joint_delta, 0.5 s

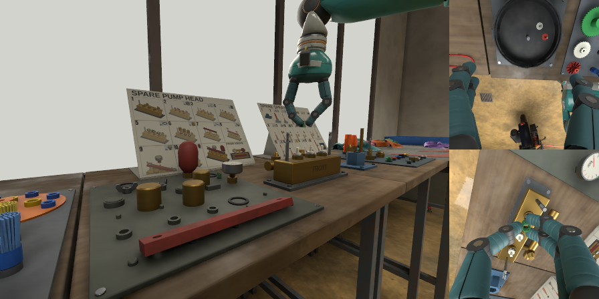R joints 87 117 -45 104 113 -93 -10, 433 -465 152, 4 3 -100, 88 47 5, 3, tips 0 -11 145, 12 10 146, -12 9 146. L joints 65 129 -29 101 -56 91 -80, 400 484 192, 0 0 -100, 0 -100 0, 126, tips 0 75 145, 12 -74 147, -12 -74 147. Torso joints 308. Base. Head -34 6. Camera 162 -52 127, 82 -56 -10, -57 -82 0

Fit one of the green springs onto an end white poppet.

R480481434295463517560497t500503499i500498499m500498499 L501501501499501501500500 T499 B500500500
